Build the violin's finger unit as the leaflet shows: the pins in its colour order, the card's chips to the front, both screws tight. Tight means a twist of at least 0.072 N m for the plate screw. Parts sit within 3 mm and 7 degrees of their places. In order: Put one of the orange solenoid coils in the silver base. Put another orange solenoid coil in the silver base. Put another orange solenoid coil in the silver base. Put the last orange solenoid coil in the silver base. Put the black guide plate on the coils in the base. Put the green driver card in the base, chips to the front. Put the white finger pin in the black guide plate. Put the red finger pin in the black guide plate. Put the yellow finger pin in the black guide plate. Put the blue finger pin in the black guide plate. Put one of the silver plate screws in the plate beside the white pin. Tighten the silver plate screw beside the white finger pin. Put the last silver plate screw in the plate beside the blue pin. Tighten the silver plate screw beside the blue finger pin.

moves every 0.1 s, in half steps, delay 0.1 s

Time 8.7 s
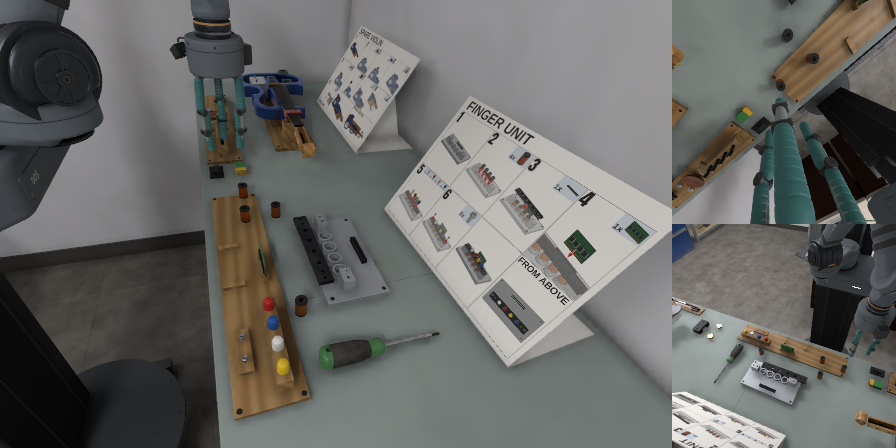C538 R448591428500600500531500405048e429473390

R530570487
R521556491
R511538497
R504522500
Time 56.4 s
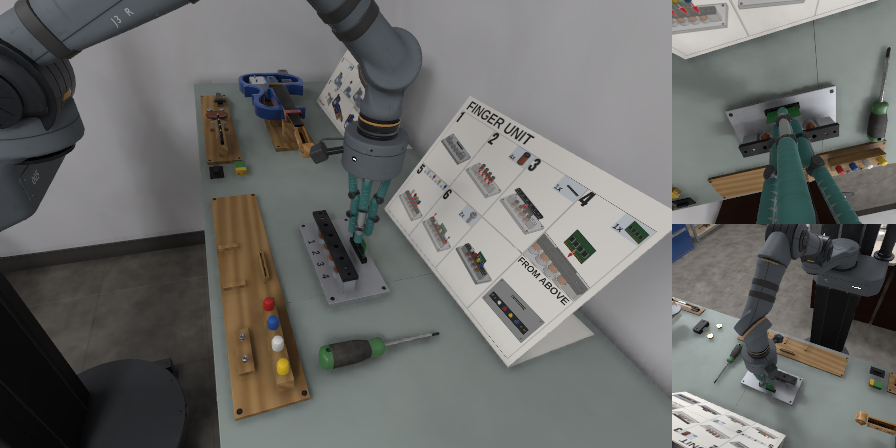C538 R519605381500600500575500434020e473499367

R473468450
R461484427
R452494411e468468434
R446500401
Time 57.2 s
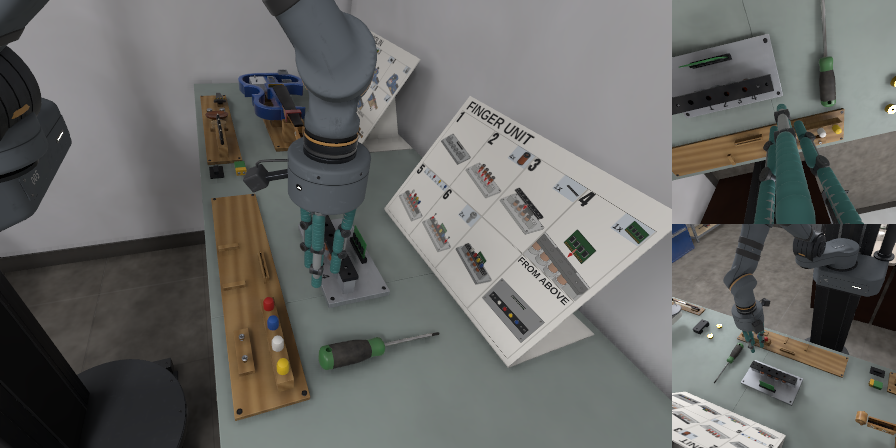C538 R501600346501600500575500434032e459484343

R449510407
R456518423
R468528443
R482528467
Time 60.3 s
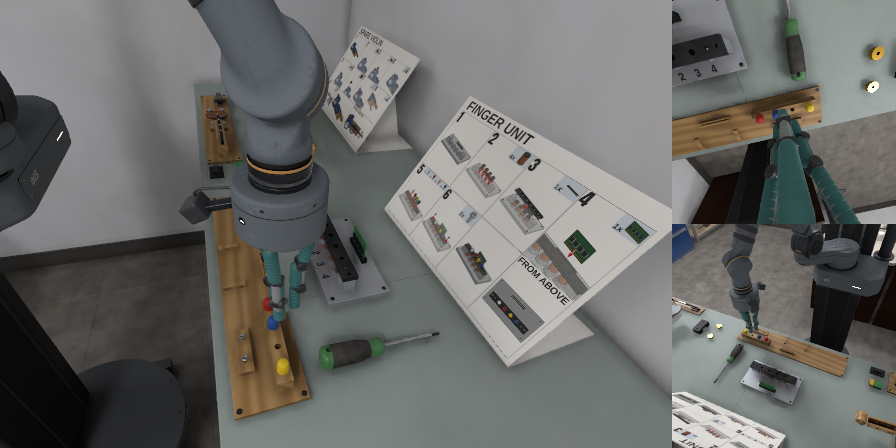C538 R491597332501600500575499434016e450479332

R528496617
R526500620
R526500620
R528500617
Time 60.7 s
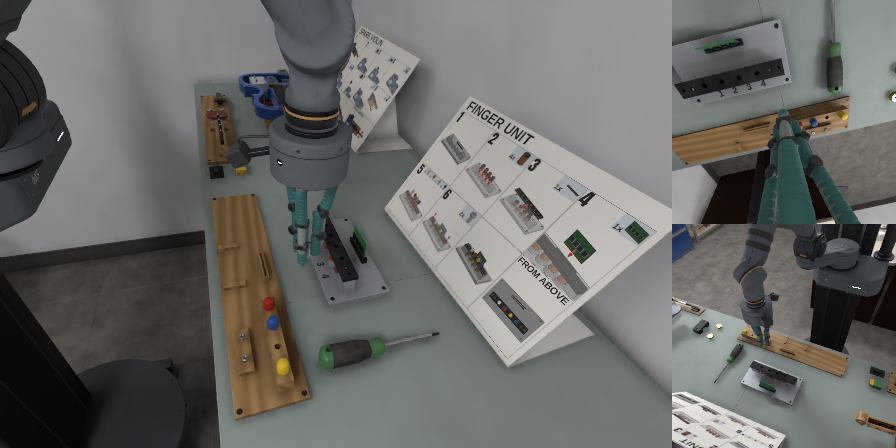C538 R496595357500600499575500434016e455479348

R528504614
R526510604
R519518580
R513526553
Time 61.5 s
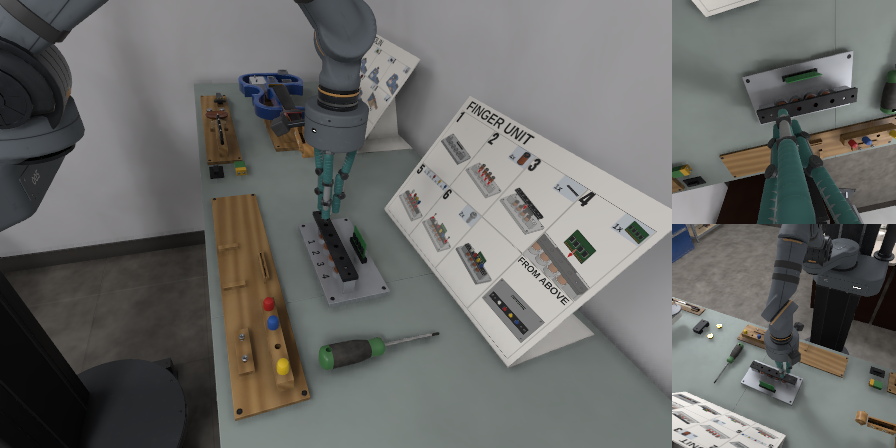C538 R504600389500600500575500434016e463488370

R500500500
hold
hold
R500504500
R500508500
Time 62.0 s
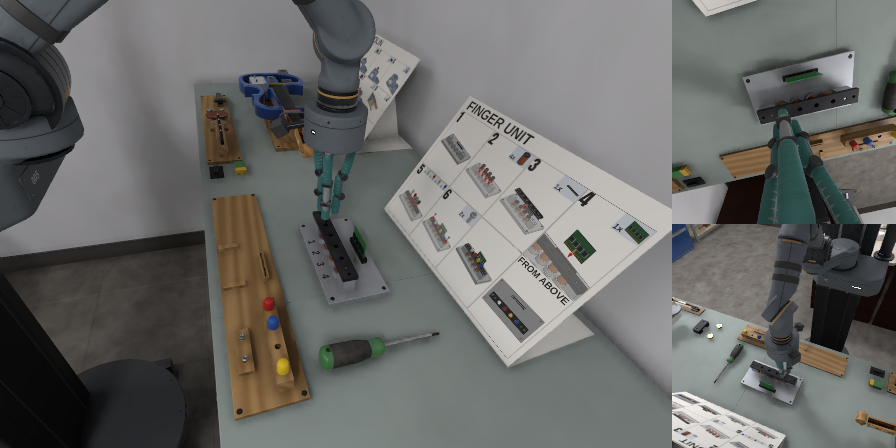C538 R504601389500600500575500434016e463488370

R500516500
R500524500
R500526500
R500522500
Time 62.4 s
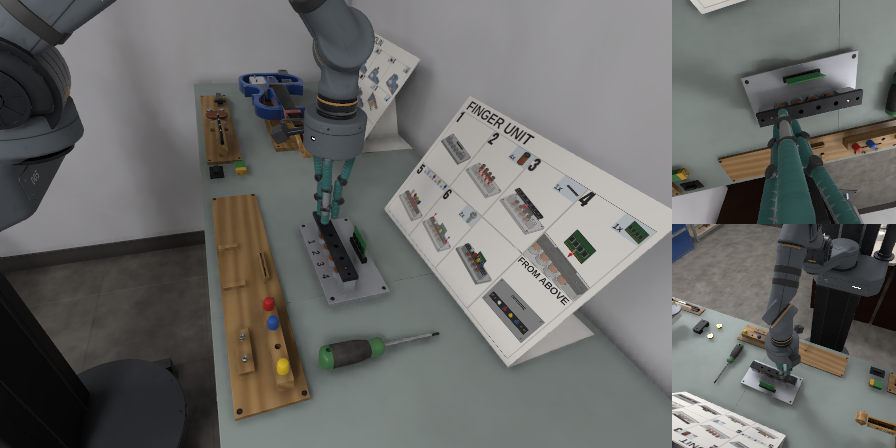C538 R504604389500600500575500434016e464490371

R500514500
R500510500
hold
hold
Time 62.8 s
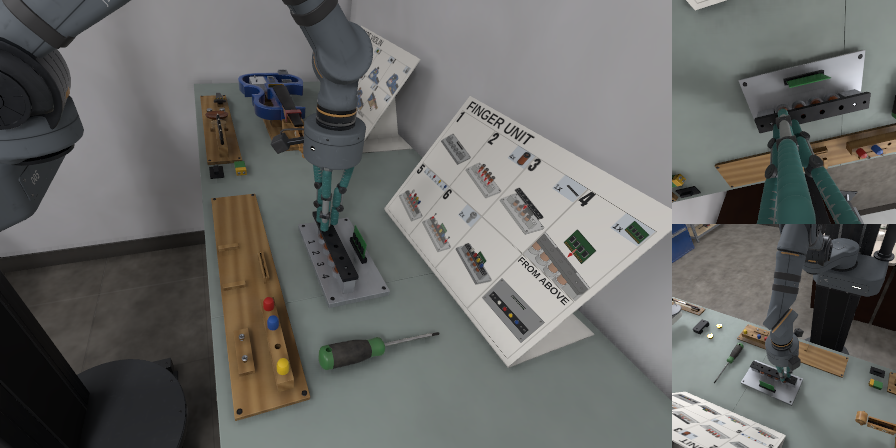C538 R504608389500600500575500434016e466492372

R500502500500500500510
R500502500500500500508
hold
hold
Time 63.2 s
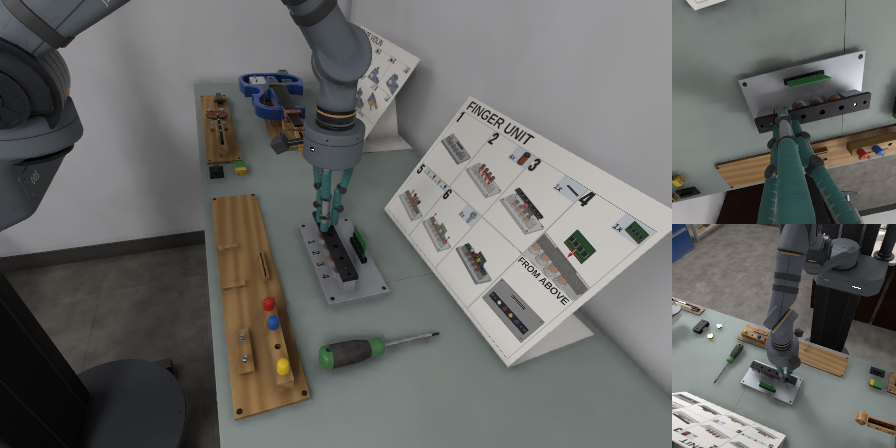C538 R504608389500600500575500434019e466492372

R500500500
R500490500
R498476499
R495460493500502500500
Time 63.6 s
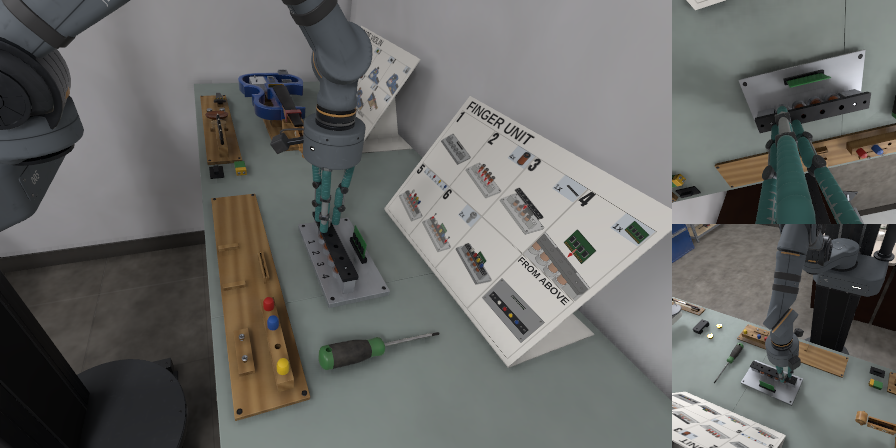C538 R504607389500600500575500434024e465491371

R494450483500502500508e475474475
R485458462499504502500
R475474442499506502500
R465488420500508500500
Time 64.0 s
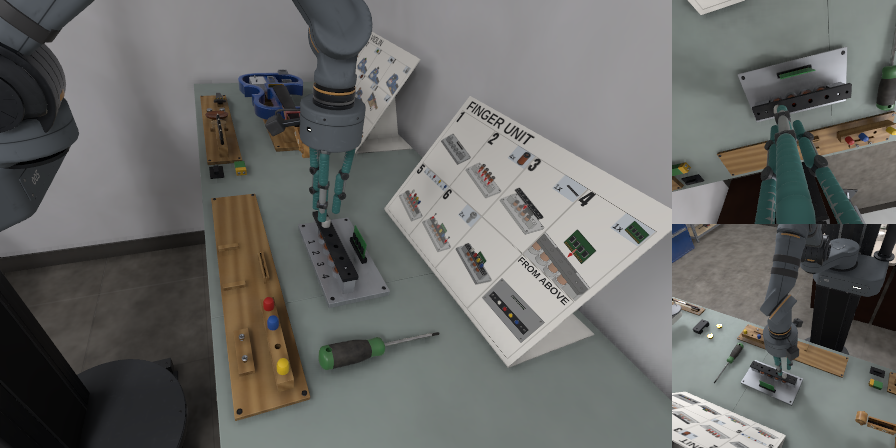C538 R502598385500600500574500433031e460485366

R456498402500510500500
R452502390499512502500
R451506387499512502500
R454518398499512502500
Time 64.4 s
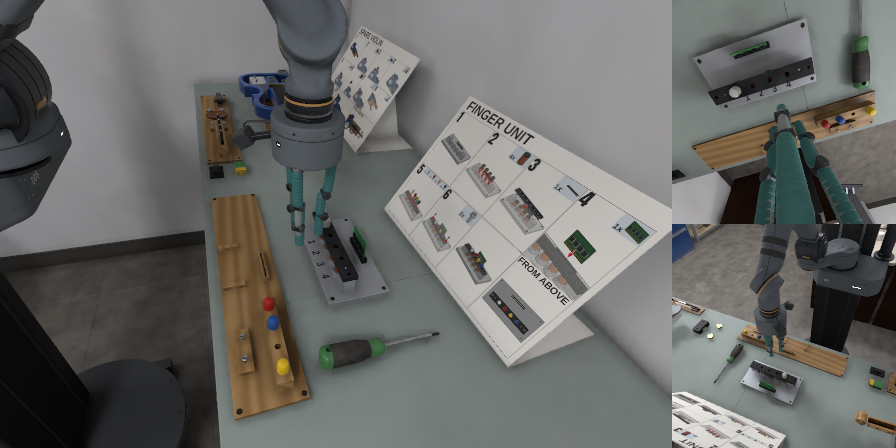C538 R493596365501600500569499428032e454479353

R459528410499510502500
R470534430499508502500
R479536452
R487530474500502500500
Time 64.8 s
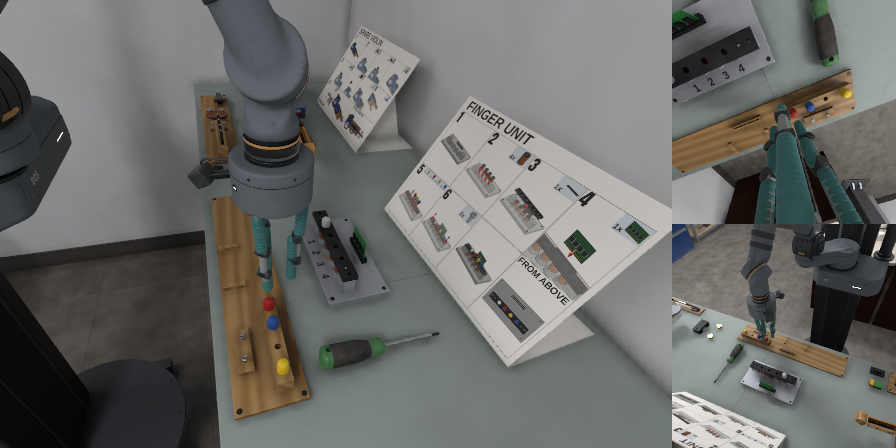C538 R485602345500600500563500423032e451479340

R494518490
R499508497
hold
hold
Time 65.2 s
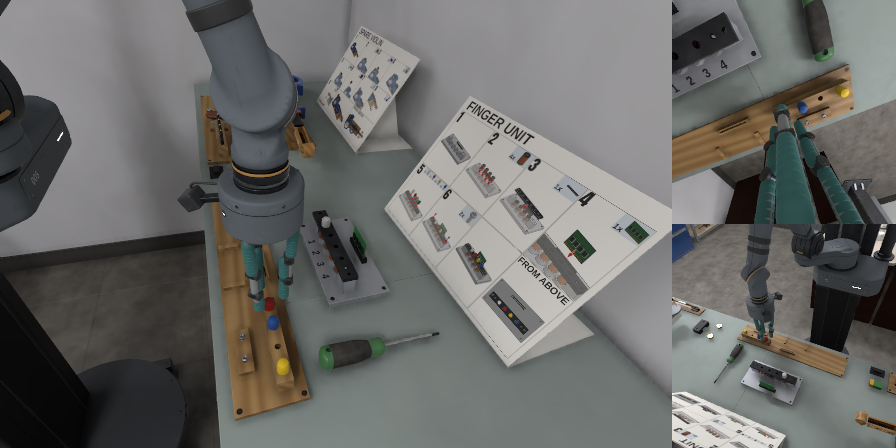C538 R483606341500600500563500422032e453481338

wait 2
R502502501500500500497
R502508501
R503520499
R501528498
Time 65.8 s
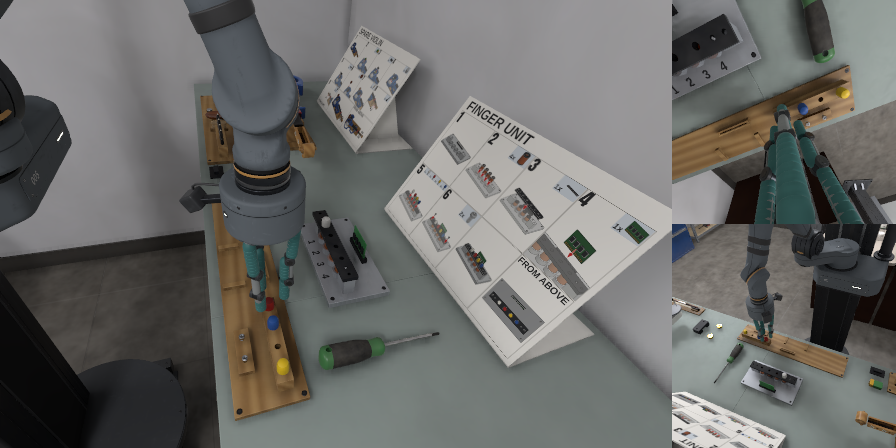C538 R483607341500600500563500422029e454481338

R500524500
R499516502500500500480
hold
R498502499
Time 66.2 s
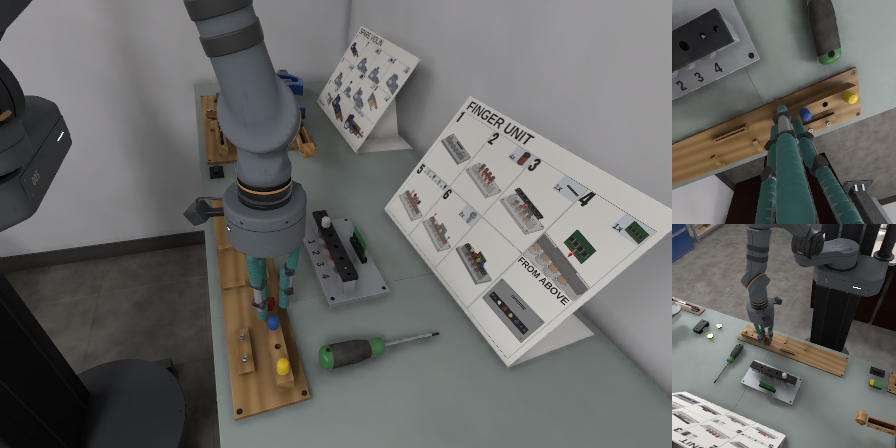C538 R483612341500600500563500422025e458485339

hold
hold
hold
R500498500
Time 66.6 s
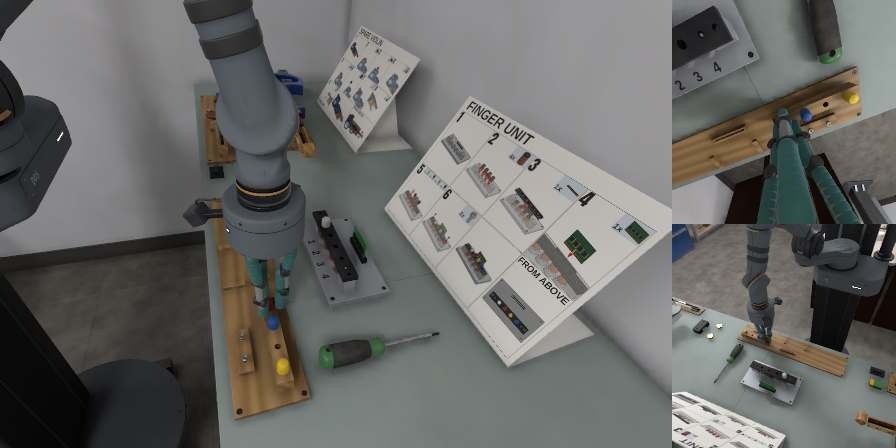C538 R483612341500600500563500422017e458485339

R500490500
R502478501
R503460504
R504442509499498502500
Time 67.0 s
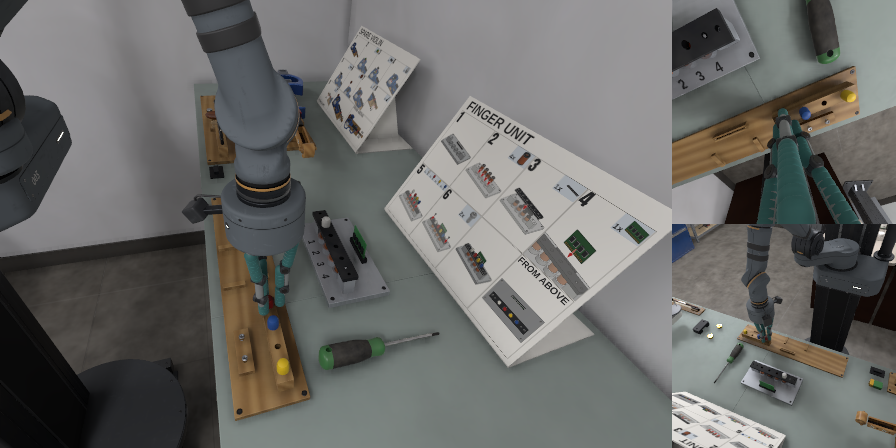C538 R483610341500600500563500422017e456483338

R513438526499494502500
R524444543499490502500
R539462565500484500500
R550480583500480500500
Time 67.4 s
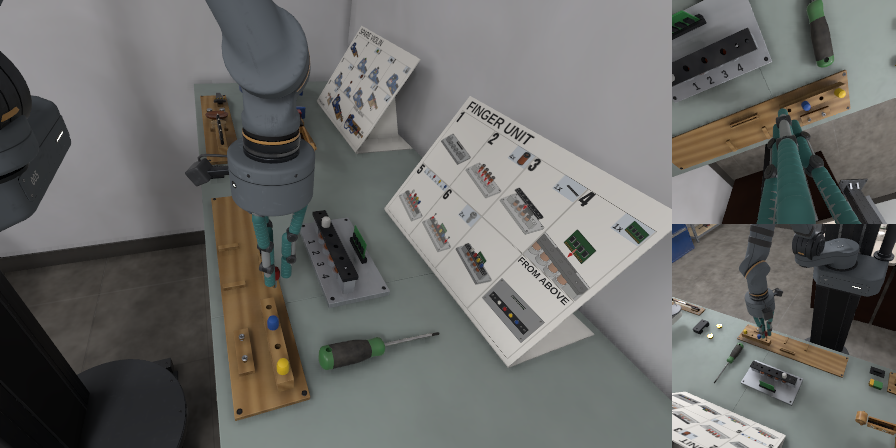C538 R486597347500600500566500425017e449477341

R557494599500476500500
R558500604500474500500
R554506595500476500500
R546510581501480498500
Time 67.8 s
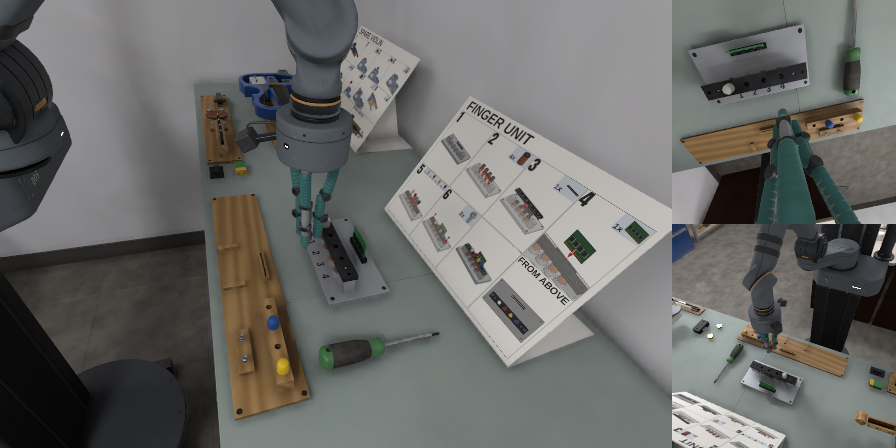C538 R498595367499600499578500437017e456481355

R536518562502484497500
R526524540502490497500
R513522521501494498500
R505514507
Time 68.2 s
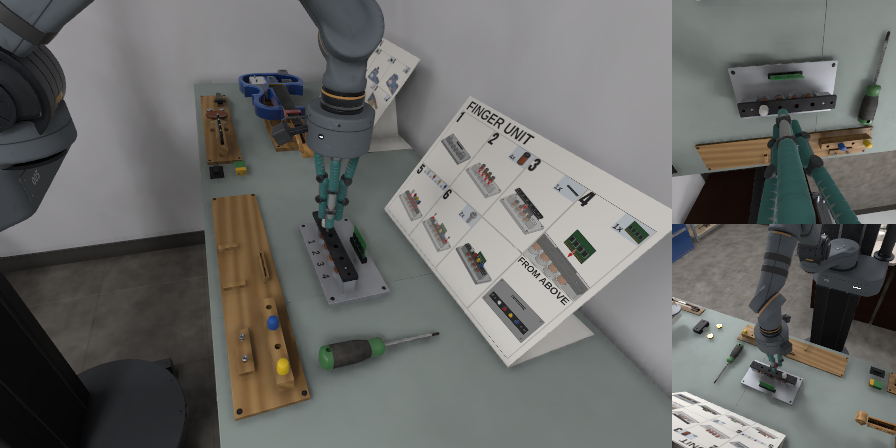C538 R506599381499600499585500447016e463487365

hold
R500502500
hold
hold
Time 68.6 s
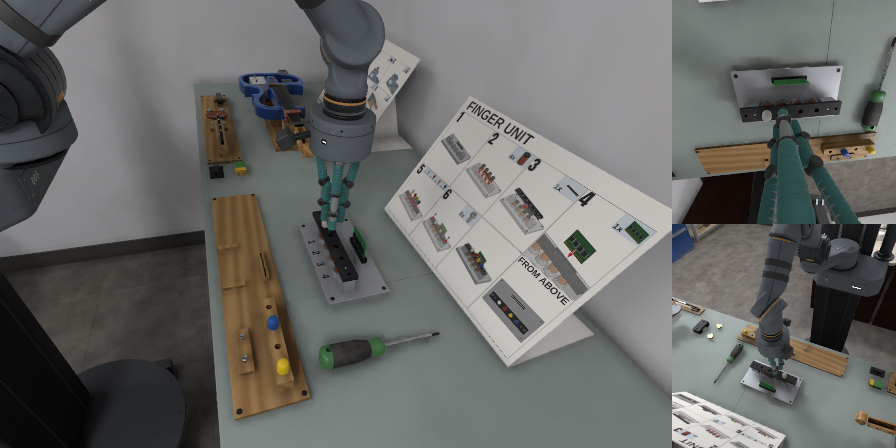C538 R506600382500600499585500448016e464489366

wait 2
R499502497
R499506497
R499516497503500499500
R498526499
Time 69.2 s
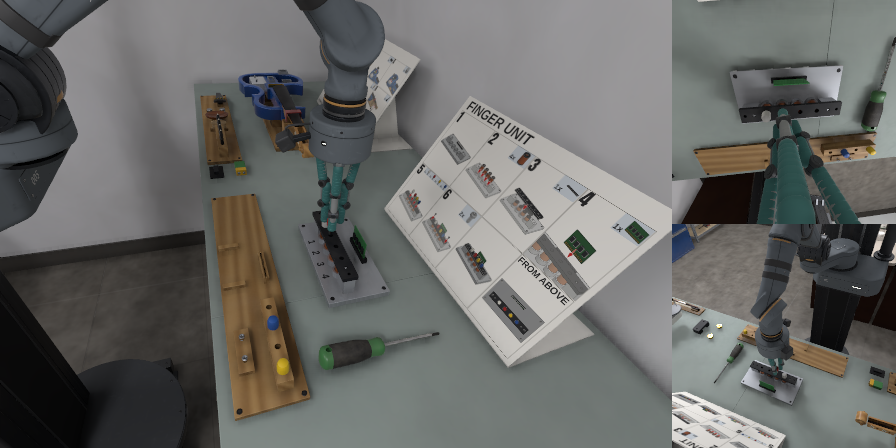C538 R506601382500600499585500448016e464489365

R500528500500500500500
R500522500
R500514500
R500510500
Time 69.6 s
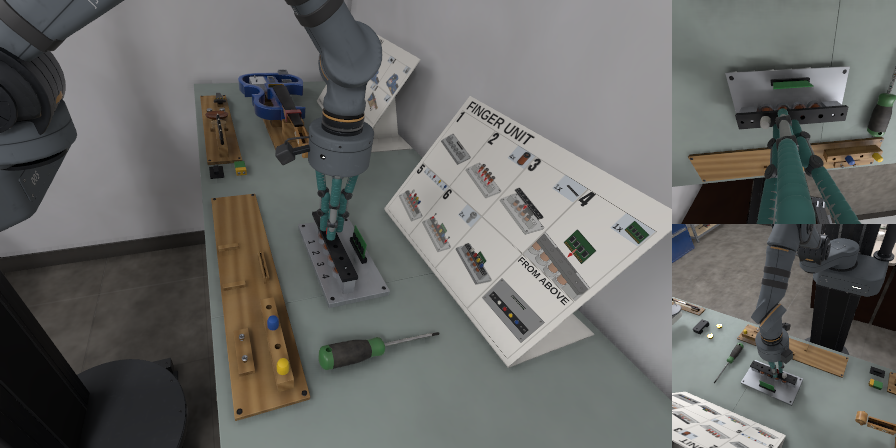C538 R506607382500600500585500448016e466491366

hold
hold
R500502500500500500510
R500502500500500500507
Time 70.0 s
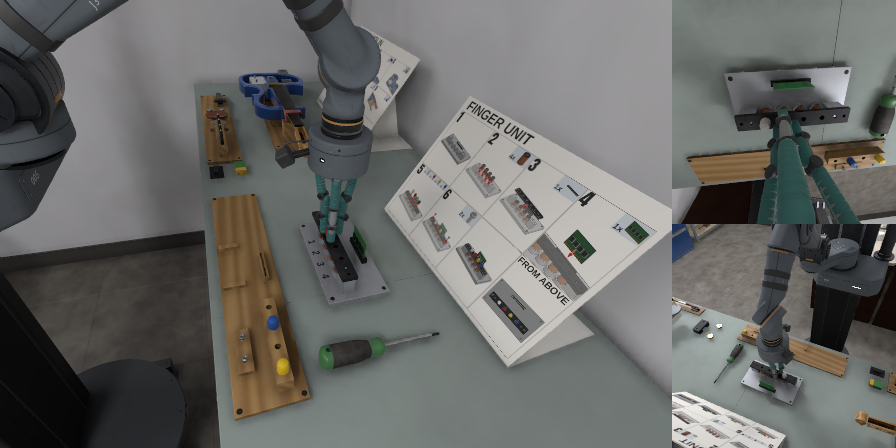C538 R506607382500600500585500448016e466492366

hold
hold
R500494500
R500484500
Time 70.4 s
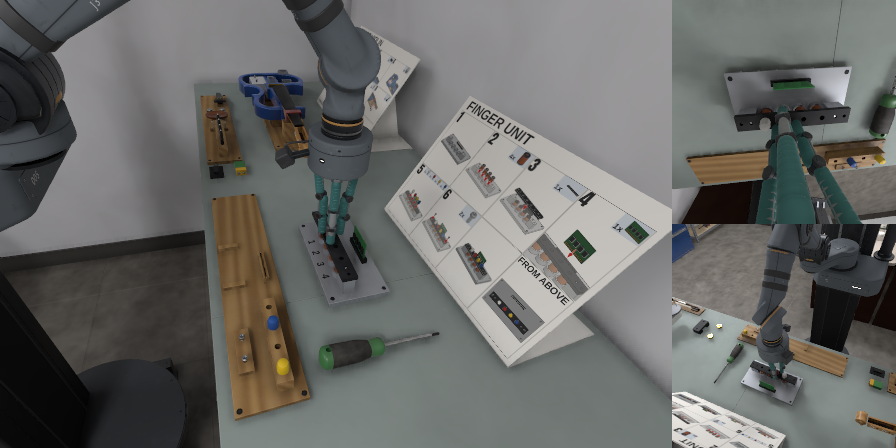C538 R506608382500600500585500448024e467492366

R500468496
R498452487
R493452471500500500508
R487466449
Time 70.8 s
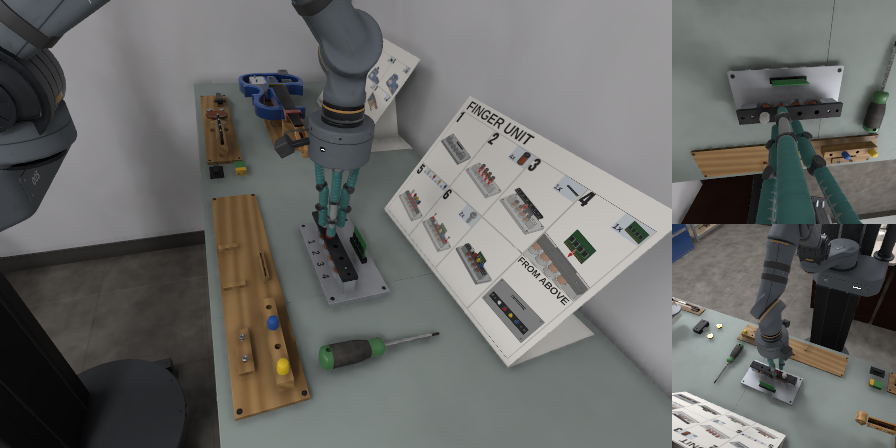C538 R506601380500600500585500448024e464488364

R481482423
R476494399
R473500384
R473500377
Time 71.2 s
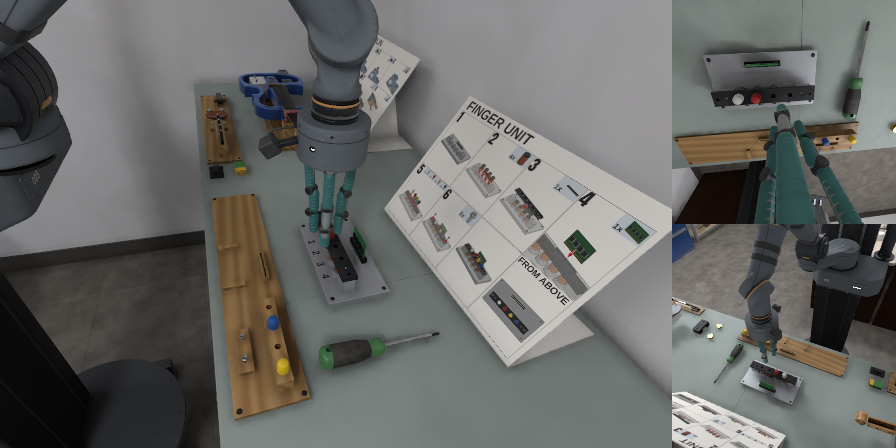C538 R502596365501600500585499448032e459483353

R473500377
R472504379
R473512384
R475522394
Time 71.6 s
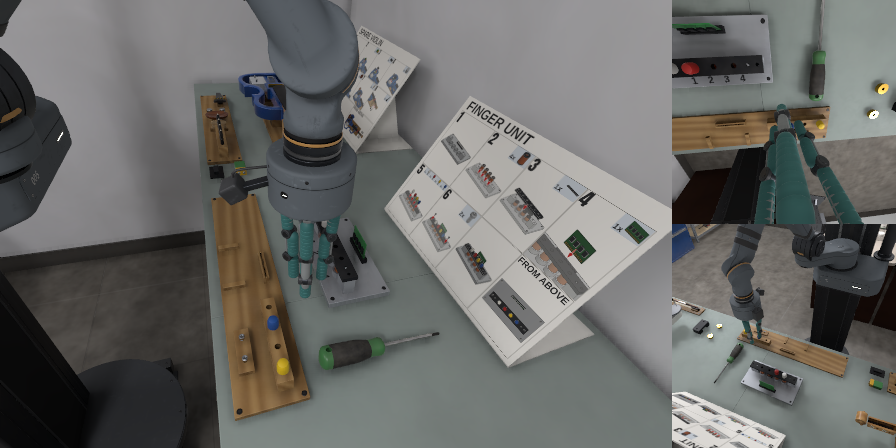C538 R496596338501600500585500448032e454480336

R480532413
R486538435e505526450
R491534458e505522466
R495522481500500500500
